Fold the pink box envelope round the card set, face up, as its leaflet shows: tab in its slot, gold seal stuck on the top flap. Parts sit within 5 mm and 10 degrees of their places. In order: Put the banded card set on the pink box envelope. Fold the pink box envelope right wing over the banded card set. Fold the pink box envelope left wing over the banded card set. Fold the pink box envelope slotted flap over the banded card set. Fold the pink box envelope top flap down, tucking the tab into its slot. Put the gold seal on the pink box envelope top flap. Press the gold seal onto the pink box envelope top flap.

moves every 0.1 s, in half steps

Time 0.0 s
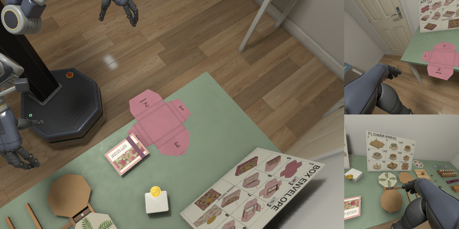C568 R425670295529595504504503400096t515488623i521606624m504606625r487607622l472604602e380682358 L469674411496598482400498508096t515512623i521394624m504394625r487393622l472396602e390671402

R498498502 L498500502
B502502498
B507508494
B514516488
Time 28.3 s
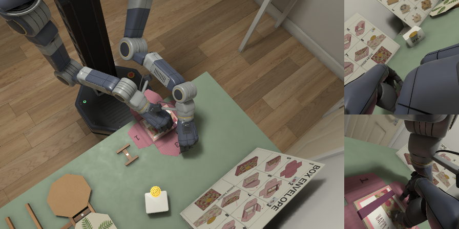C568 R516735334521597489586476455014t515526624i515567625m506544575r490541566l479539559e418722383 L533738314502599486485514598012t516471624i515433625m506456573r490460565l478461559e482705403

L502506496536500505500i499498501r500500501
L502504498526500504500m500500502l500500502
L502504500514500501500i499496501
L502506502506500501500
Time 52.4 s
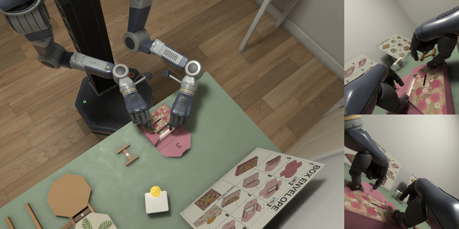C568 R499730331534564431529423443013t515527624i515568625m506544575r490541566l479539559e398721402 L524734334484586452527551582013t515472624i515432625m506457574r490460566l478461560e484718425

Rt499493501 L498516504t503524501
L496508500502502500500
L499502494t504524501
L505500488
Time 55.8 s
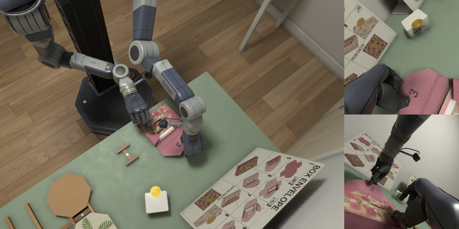C568 R499730331534564431529423443014t515526624i515568625m506544575r490541566l479539559e398721402 L535734312495598520477480595015t515474625i515432625m506457574r490460566l478461560e493692390

L485462517492500497500
L478456526490500497500e467518515
L471450536490500497500e460520521
L464456543488500497500e461528529
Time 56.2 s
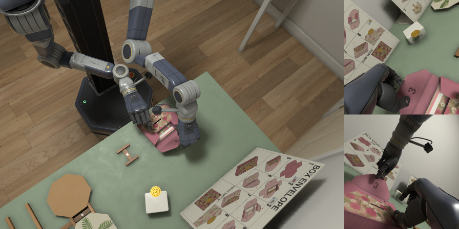C568 R499730331534564431529423443014t515526624i515568625m506544575r490541566l479539559e398720402 L530724318498599511477489597015t515474625i515432625m506457574r490460566l478461560e486697394

Rt499491501 L460464547488500497500
L458474551490500497500i500502501
L455484552492500499500
L458494551492502499500
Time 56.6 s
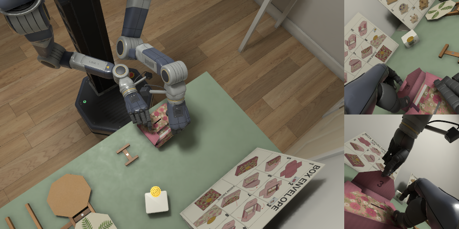C568 R499730331534564431529423443015t515526624i515568625m506544575r490541566l479539559e398720402 L521719329500600503477497597015t515474625i515431626m506457574r490460566l478461560e478705404

L462502545492502499500i501503499
L467512539
Rt498492501 L471520534500500500500
L476524526i500501499
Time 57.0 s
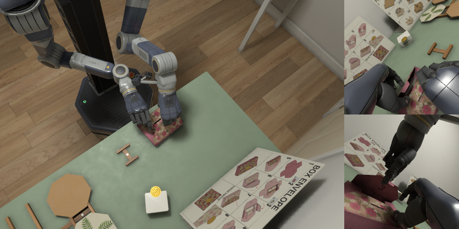C568 R499730331534564431529423443014t515526624i515568625m506544575r490541566l479539559e398720402 L514722337500600500477501597014t515474625i516434625m506457574r490460566l478461560e476712416

L480526520502498500500
L485528513500492500500e491514531
L488528505496486500500
L494524498494490498500i499499501
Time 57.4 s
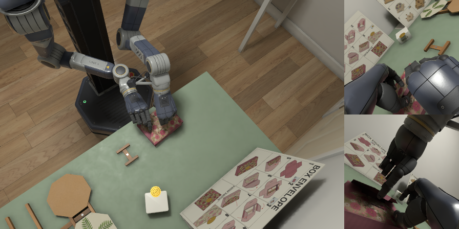C568 R499730331534564431529423443014t515526624i515568625m506544575r490541566l479539559e398721402 L511728338501600498471502596014t515474625i516434625m506457574r490460566l478461560e475716424

L504518494492496497500
L506516495492500497500
L506512497492500497500i500499500
L502508498
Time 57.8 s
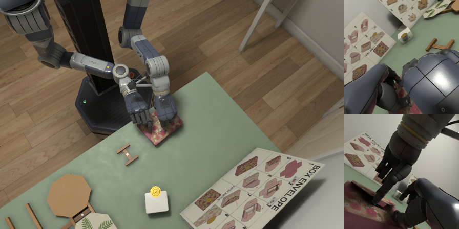C568 R499730331534564431529423443014t515526624i515568625m506544575r490541566l479539559e398721402 L512731337502600493470508595015t515475625i515433626m506457574r490460566l478461560e476718428

L500502500498500500500
Rt499492501 Lt500499499i499499500
hold
hold
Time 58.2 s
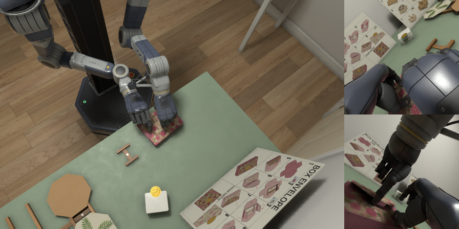C568 R499730331534564431529423443014t515526624i515568625m506544575r490541566l479539559e398721402 L512731337502600492470509595015t515474624i515433625m506457574r490460566l478461560e476718429

L500502500i500499500
L500504500
L500506502i500498500
L498504502502500500500t500499500
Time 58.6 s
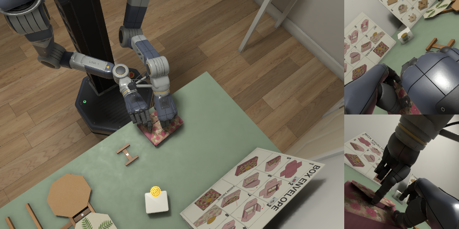C568 R499730331534564431529423443015t515526624i515568625m506544575r490541566l479539559e398721402 L512732337503600492470509595015t515474624i515433625m506457574r490460566l478461560e477718429

L498504504504500500500
L498504502506500502500
L496506502508500503500
R500500502 L496502502508500503500
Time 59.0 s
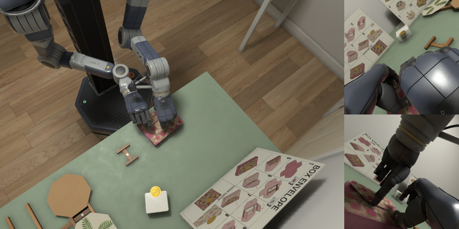C568 R499730331534564431529423443015t515526624i515568625m506544575r490541566l479539559e398721402 L512733337501600496470505595014t515473624i515432625m506457574r490460566l478461560e476717427

R500498502 L498500504508500503500
R500496502 L498502502506500502500
R498492504t500493501 L498504502508500503500i500501500
R498488504 L498504502508502503500
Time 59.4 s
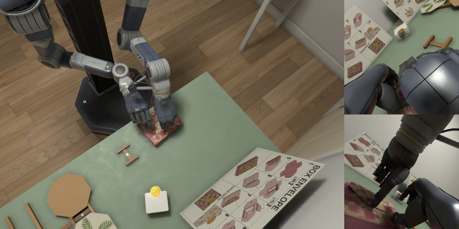C568 R499729331534564431529423443020t514521625i515568625m506544575r490541566l479539559e398721402 L512733337499600501470499595015t515473624i515431625m506457574r490460566l478461560e475716424

R500488502t500497501 L498506502506502501500i500502501
R500490500t500503500 L498506502504500500500
Rt501506499
Rt501506499 L500508504i501502500
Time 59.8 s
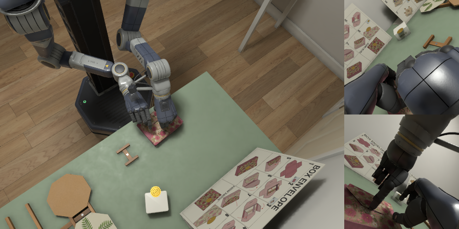C568 R499727331534564431529423443019t515522625i515568625m506544575r490541566l479539559e398721402 L512732337499600503470497595015t515474624i514431626m506457574r490460566l478461560e475715423

Rt500504499 Li501502499
Li501503499
R500498502 L498506504
R500496502 L498494504
R498492500500498500500 L499480506500502500500
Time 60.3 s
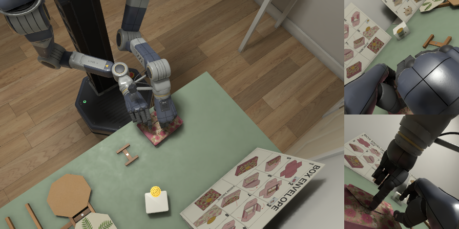C568 R499727331534564432529424443015t515526624i515568625m506544575r490541566l479539559e398721402 L512731338499600503470497595014t515474624i515434625m506457574r490460566l478461560e475715422

R493486491504482504500 L509470511488510499500i500501500
R487484485505468506500 L518474520476518500500i500499500
R487486485503468506500 L520484522476516500500
R491494487504476504500 L519492518482512498500
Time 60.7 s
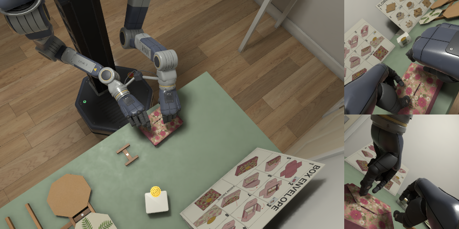C568 R498724328544568442544427447015t515526624i515568625m506544575r490541566l479539559e396718410 L515727341499599489481511598014t515474624i516433625m506457574r490460566l478461560e478718428

R493498485502480504500 L515496513486510499500
R493498485502480504500 L515496513486510501500
R491498485504480502500 L515496513486512501500
R493500487504478502500 L515496513486510499500
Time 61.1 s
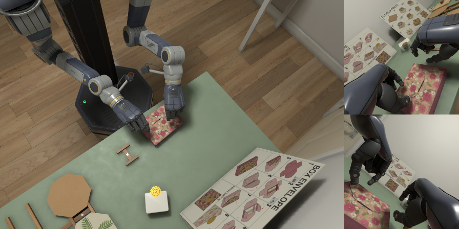C568 R496724326550571449552429452015t515526624i515568625m506544575r490541566l479539559e393719407 L518726342498598479488520597014t515474624i516433625m506457574r490460566l478461560e481720433

R495502488502478504500 L515498515486510499500
R495506488502480504500 L515502515484512501500
R495508488504480504500 L517504513484510501500
R495506488504480504500 L517504515486510499500
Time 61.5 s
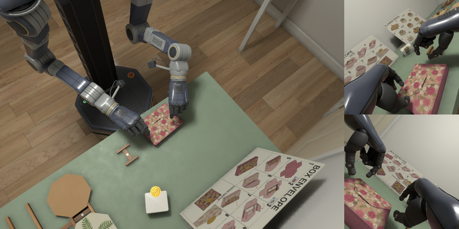C568 R496726323555573459561432460015t515526624i515568625m506544575r490541566l479539559e388719396 L522726345496595468496531595014t515474624i516433625m506457574r490460566l478461560e484722440

R497506488504480504500 L515502515486512499500
R495508488504478504500 L515504515484512501500
R497514488504472504500 L519512516480514500500
R499518486503466506500 L523520518476518498500
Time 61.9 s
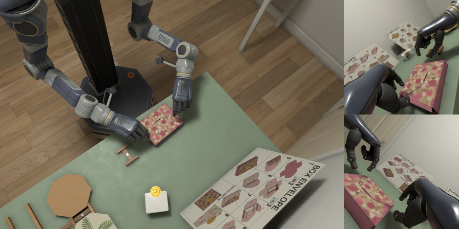C568 R495729320558577474572436472015t515526624i515568625m506544575r490541566l479539559e387720389 L526728348492589455507545589014t515474624i516433625m506457574r490460566l478461560e486722445

R501518488503464506500e591518516 L524522520474518498500
R501520492503466506500e642514534 L517526515474518500500
R500522498503466506500e660502528 L507530509476518500500
R505516506504476504500e604494509 L496522498484512501500
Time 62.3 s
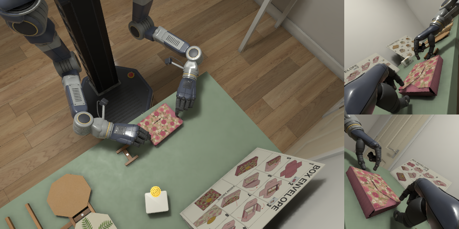C568 R496734319560579492579439490015t515526624i515568625m506544575r490541566l479539559e414722393 L529734350486580441518560578014t515474624i516433625m506457574r490460566l478461560e487723448

R509508509e532496501 L489510491494504499500
R507504511e498500502 L483502491
R507500513500500500500e492502503 L485498491
R509498511e492502503 L489498491
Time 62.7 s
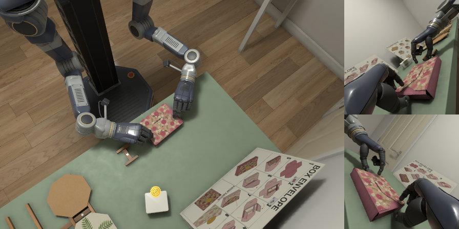C568 R498734321560580493579440491015t515526624i515568625m506544575r490541566l479539559e417722393 L527735348486579441519561577014t515474624i516433625m506457574r490460566l478461560e487723448

R509500509e494500501 L491500493
R505500506e498500502 L492500495
Lt500501501
R494498498 L503498506
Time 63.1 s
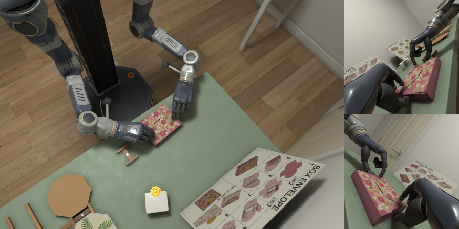C568 R500735322560580493579440491015t514526624i515568625m506544575r490541566l479539559e416722393 L525735346485579441519561577014t515474624i516433625m506457574r490460566l478461560e487723449

R489498493 L509496511
R485492489 L513492515
R483486487 L515486515
R487488491 L511488511
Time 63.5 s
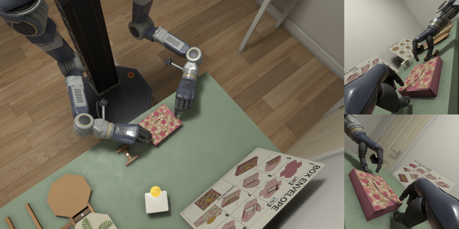C568 R496733320560580493579440491015t515526624i515568625m506544575r490541566l479539559e419722393 L529733349486579440519561577015t515475625i516433625m506457574r490460566l478461560e487722448

hold
hold
hold
R501470490498514498500 L507488517500494500500
R503442470496528496500 L515476535500490500500
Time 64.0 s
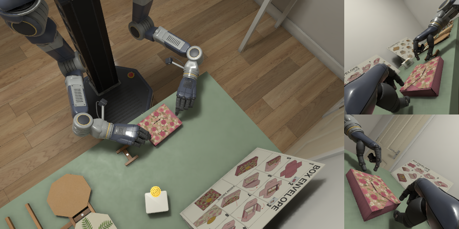C568 R496732319560580492579440490015t515526624i515568625m506544575r490541566l479539559e418722393 L529732350486579440518561577015t515475625i516433625m506457574r490460566l478461560e487723449

R505436440497538492500 L520468552498486500500
R508442410495546490500e576484500 L525464560498482500500
R509456392495550492500 L525462564500480500500e513490585
R509470388495548492500 L523464564500480500500
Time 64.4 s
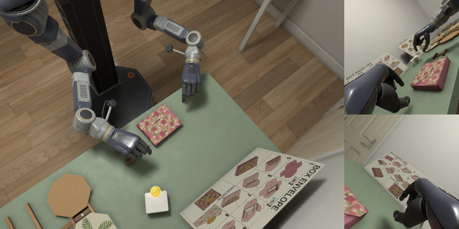C568 R498718299558575469567434465015t515526624i515568625m506544575r490541566l479539559e431719392 L536724363495579439507561579015t515475625i516433625m506457574r490460566l478461560e490721464

R509488396495544492500 L517468558500484500500
R505502414495538494500 L512472549500486500500
R503516442496528496500 L507480535500490500500
R501522468498518496500 L504488524500494500500
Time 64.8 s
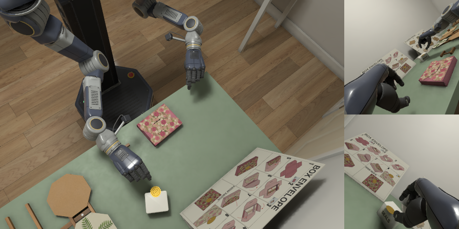C568 R499717281551572453553430452015t515526624i515568625m506544575r490541566l479539559e443714389 L539718373501579439499561579015t515475625i516433625m506457574r490460566l478461560e489718477

R499516488498510498500 L501494512
R498506498 L500498504
hold
hold
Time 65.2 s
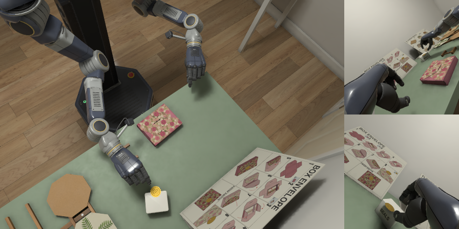C568 R499720278549571449549429449015t515526624i515568625m506544575r490541566l479539559e443714389 L540718375502579439498561579015t515475625i516433625m506457574r490460566l478461560e489718478

R500508500498500498500
R502520498494500496500e486506499
R506530495493498493500
R511534489493498491500
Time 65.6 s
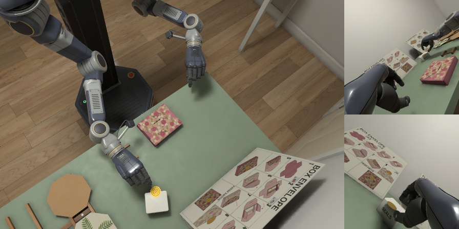C568 R500723277551567447547426452015t515526624i515568625m506544575r490541566l479539559e440715388 L540717375502579439498561579015t515475625i516433625m506457574r490460566l478461560e489717478

R513530483493500491500
R518520479493500491500
R517510483493500493500
R513502487494500496500
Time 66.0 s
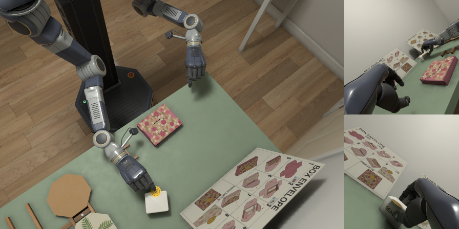C568 R504728272555561444543421456015t515526624i515568625m506544575r490541566l479539559e441715384 L540718375502579439498561579015t515475625i516433625m506457574r490460566l478461560e489717478

hold
R500498498
R498498500
Rt500505500i500496500
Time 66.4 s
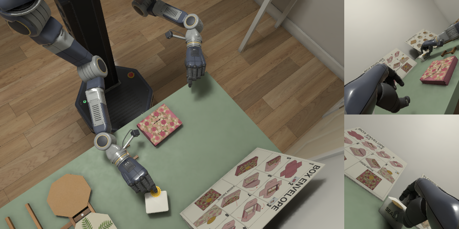C568 R505729271556560443542420457014t515526624i515567625m506544575r490541566l479539559e442714383 L540717375502579439498561579015t515475625i516433625m506457574r490460566l478461560e489717478

hold
Rt500505500i500496500
Rt500504500i500495500
Rt500504500
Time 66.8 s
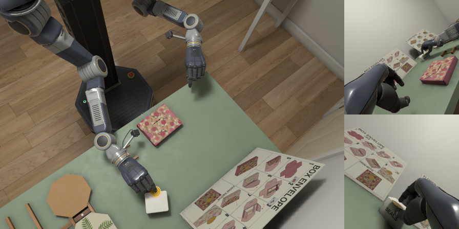C568 R505728271556560443542420457005t515532624i515562625m506544575r490541566l479539559e442714383 L540718375502579439498561579015t515475625i516433625m506457574r490460566l478461560e489717478

Rt500504500i500495500
Rt500504500i500495500
Rt500504500i501495500
Rt500505500i501495500
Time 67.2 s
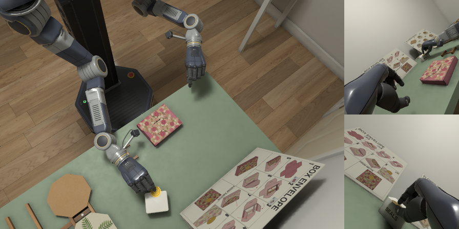C568 R505729271556560443542420457000t515537624i516556626m506544575r490541566l479539559e442714383 L540718375502579439498561579015t515475625i516433625m506457574r490460566l478461560e489717478

Rt500505500i501495500
Rt500505500i500495500
Rt501505498i501494498m500500499
Rt502516493i503483492m500500497r500500498l500501498
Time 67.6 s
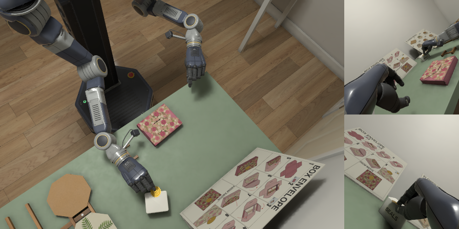C568 R505728272556560443542420457000t515539625i517551626m506544574r490541565l479539559e442714383 L540718375502579439498561579015t515475625i516433625m506457574r490460566l478461560e489717478

Rt503527487i505476487r500500497l501500497
Rt503529486i505475485m500500497r500500497l501501497
Ri505473485m500500497r500500497l501501498
Rm500500497r500500497l500500498
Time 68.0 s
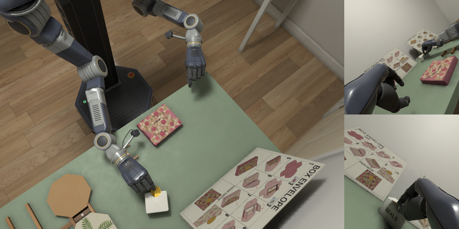C568 R505728271556560443542420457000t515543623i517551625m506544570r490541562l479540556e442714383 L540717375502579439498561579015t515475625i516433625m506457574r490460566l478461560e489717478

Rt504526487i505473485m500500497r500500497l500500498
R498498502m500500497r500500497l500500498
R498496502
R498492500m500500497r500501497l500501498
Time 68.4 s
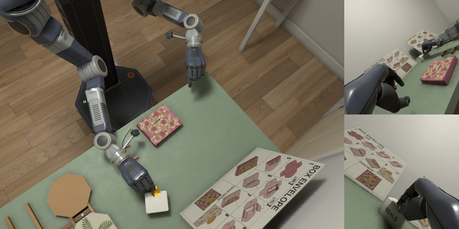C568 R505728271556561443542420457000t513543623i517551625m506544567r490541559l479540553e442714383 L540718375502579439498561579015t515475625i516433625m506457574r490460566l478461560e489717478

R498488500
R498490502
R500494502t507525488m500501498r499501499l500501499
hold
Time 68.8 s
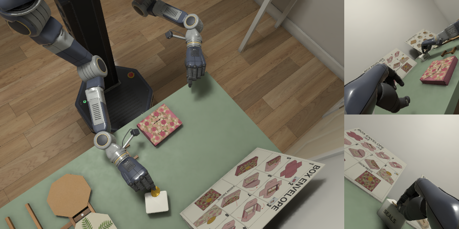C568 R505726271556560443542420457000t513543623i517551625m506544564r490542556l478541551e442714383 L540717375502579439498561579015t515475625i516433625m506457574r490460566l478461560e489717478

hold
hold
Lt504498500i499496501m500500501
Lt528485497i499477500m499499515r500500505l500500501
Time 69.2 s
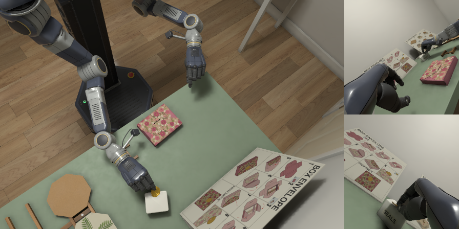C568 R505727271556560443542420457000t513543623i517551625m506545563r490542556l478542551e442714383 L540718375502579439498561579015t516474625i515432626m506457574r490460566l478461560e489717478

Rt508525488r500501499 Lt547466484i502453492m497470546r498491535l500500514
Lt544449468i507439478m496417542r494449554l493478540
Lt518443458i510453476m498400511r492405529l483434535
Lt494454464i508477484m501429484r494414498l479422508
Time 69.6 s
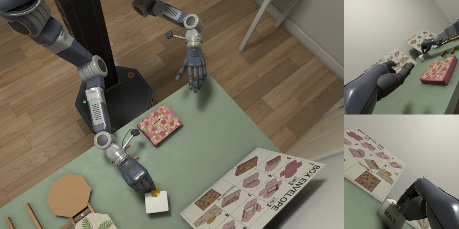C568 R505726271556560443542420457000t513543623i517551625m506545563r490543556l478542551e442714383 L540718375502579439498561579034t570413587i523364605m503365618r483387619l466416605e489717478

Ri505474485 Lt487475480i505492493r499454482l485444485
Rt509524487 Lt491493496i501501501m501495495r501488492
Rt509522487i506476486 Lt498507507i494522517m500522513r501506504l499497497
Rt509523487 Lt495521513i491555527m500569515r502543516l504521513
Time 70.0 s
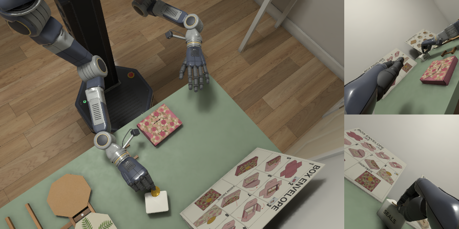C568 R505726271556560443542420457000t513542622i517550624m506545563r490543556l478542551e442714383 L540717375502579439498561579016t558403581i522375614m504368618r483369610l457382590e489717478

Ri506478488 Lt484534511i493577519m501595481r505585496l513561511
Rt508523487i506479488 Lt471543501i498566505m502573453r506582459l519575479
Rt508522487 Lt473536493i500536497m501530456r505547451l515553459
Rt508521487i506479488 Lt481523493m501505480l509517467
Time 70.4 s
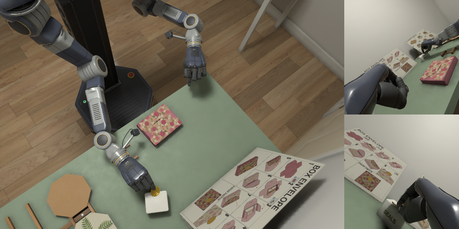C568 R505726271556560443542420457000t513543621i517550624m506545563r490543556l478542551e442714383 L540718375502579439498561579000t529450585i516448626m506456578r490460574l477461569e489717478

Rt508520488i506480489 Lt491508495i500504499m501501494l503502488
Rt508520488i506481489 Lt496502498r500500494l501500495
R499490508t508521489 L496500496498500500500t499501499r500499495
R500474520502498502500t509522490i506480490 L493502487498502500500t499501499l500499497
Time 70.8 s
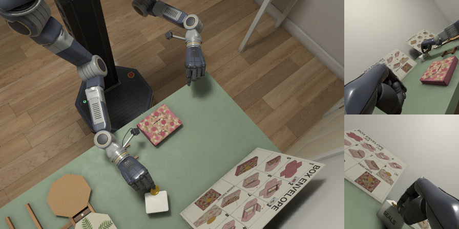C568 R505726272556560443542420457000t514542620i517550623m506545563r490543556l478542551e441715384 L540718375502579438498562579000t522455581i517451625m506457575r490460567l478462561e489717478

R504466545506496504500t509523490 L490506479498506500500
R508468571505496506500i506478489 L485510469496508500500
R508474591507496509500t509523490i506477488e471510560 L483512462496510500500
R509480603507494509500t509523490e478502570 L481512458496512500500
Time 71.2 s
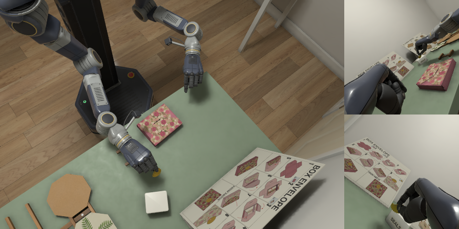C568 R507719289554566448548425455000t514543622i517551624m506545563r490543556l478542551e436717393 L536720367497577436503564577000t522455580i517452625m506457575r490460566l478461560e490719472

R511488609509494509500i506476487 L480512456496512500500
R513492609509494509500t510524489i506475487 L482512456496512500500
R513498609509494509500e501474588 L482514456496512500500
R513506611511494511500i506474486 L482514456496512500500
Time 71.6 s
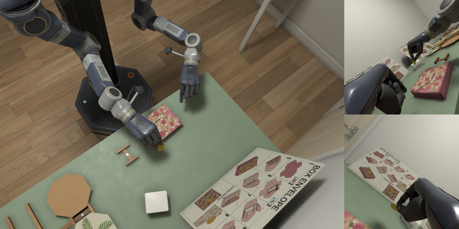C568 R510717314552572454555431453000t514543622i517551625m506545563r490543556l478542551e432715411 L532723356491575434510566574000t521455580i517452625m506457575r490460566l478461560e489722461

R511512605511494511500 L481512458496510502500
R508518591509494509500 L483508464496508502500
R506520569505494506500e501464556 L486506473496508500500
R504522545505496506500e518462544 L490504481
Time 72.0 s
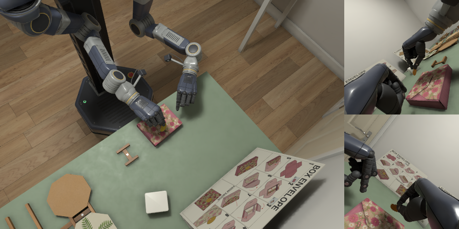C568 R512721331549577460560437452000t514543622i517551625m506545563r490543556l478542551e432706428 L529725349486573433515568571000t521455580i517452625m506457575r490460566l478461560e488723452

R502518522e522470528 L495502490498502500500
R501508510e513484511 L496502496500502500500
Re506496502
hold
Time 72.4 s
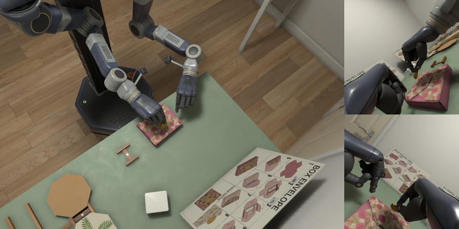C568 R513723333548579461561438451000t514543622i517551625m506545563r490543556l478542551e434702432 L528726348485573433515568571000t521455580i517452625m506457575r490460566l478461560e487723450

hold
hold
R500508498502498502500
R500518496
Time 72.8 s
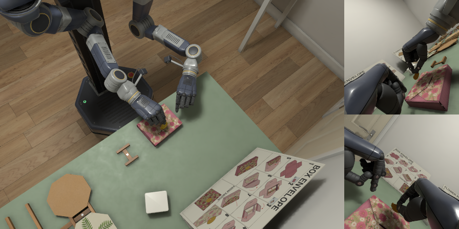C568 R513725333548579462562439451000t514543622i517551625m506545563r490543556l478542551e435703431 L528726348485573433515568571000t521455580i517452625m506457575r490460566l478461560e487723450

R500520496502500502500
R500518498504500504500t508519492i504480490
R500510500t503507498i501493497
Rt500499500i500501500
